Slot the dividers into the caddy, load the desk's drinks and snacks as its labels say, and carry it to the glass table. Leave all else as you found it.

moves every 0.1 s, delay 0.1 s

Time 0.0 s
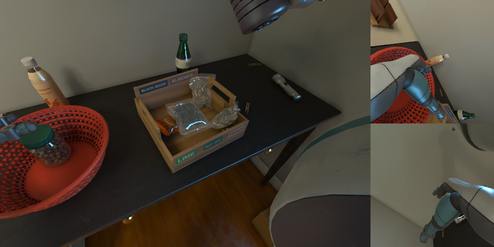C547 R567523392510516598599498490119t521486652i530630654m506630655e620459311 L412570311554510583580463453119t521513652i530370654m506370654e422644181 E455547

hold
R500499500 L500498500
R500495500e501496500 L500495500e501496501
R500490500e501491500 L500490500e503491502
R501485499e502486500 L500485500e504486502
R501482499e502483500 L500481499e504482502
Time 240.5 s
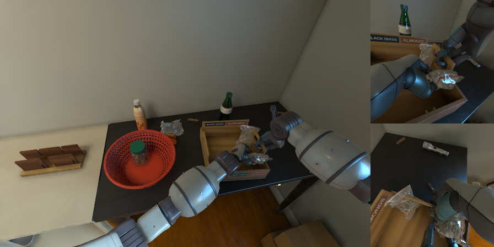C544 R593673389450582529586550507000t521553651i530564653m507556648e639609262 L586687371567574498496500400000t533442648i530417654m506434655e455657277 E512544

L493499503m501514493
L492500503i499522493
L491499502m501513493
L490499502
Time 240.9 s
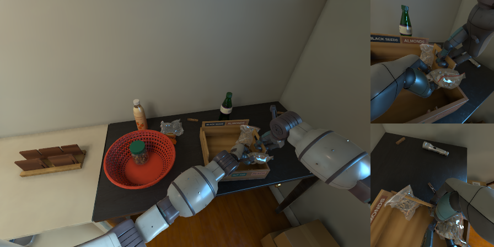C544 R593673389450582529586550507000t521553651i530564653m507556648e639609262 L584687371567574497495501400000t534441648i530417654m505435655e454657277 E512544

L489499502
L489500502
L490500503t493481491
L491500503i500523492
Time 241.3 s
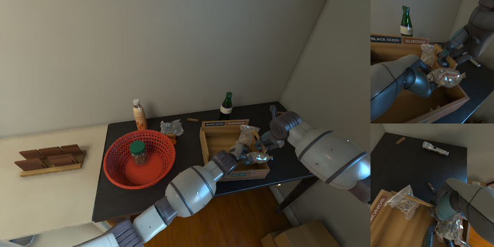C544 R592673389450582529586550507000t521553651i530564653m507556648e639609262 L583686371567574497495501400000t534441648i530416654m505436655e452657277 E512544

hold
Lm502513493
Lt493480490
hold
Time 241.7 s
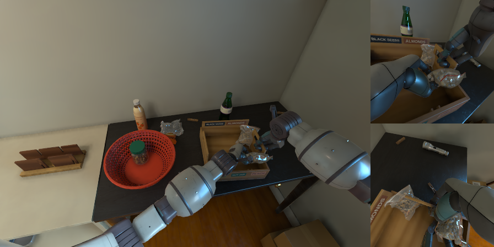C544 R592673389450581529586550507000t521553651i530564653m507556648e639609262 L582686371567574497495500400000t534440648i531417654m505436655e452657277 E512544

hold
hold
hold
hold
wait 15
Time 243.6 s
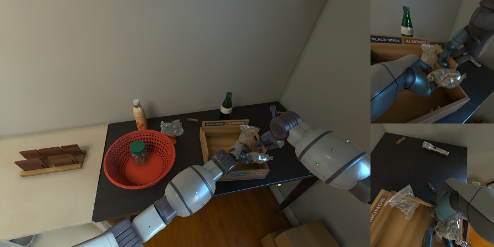C544 R592673389450581529586550507000t521553651i530564653m507556648e639609262 L582686371567574497495500400000t534440648i531417654m506437654e452657277 E512544

hold
hold
hold
Li498523493
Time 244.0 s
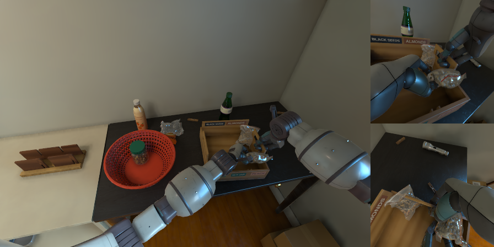C544 R592673389450581529586550507000t521553651i530564653m507556648e639609262 L582686371567574497495500400000t534440648i531417654m506439653e452657277 E512544

hold
hold
hold
L493501502m501508496
L491501501
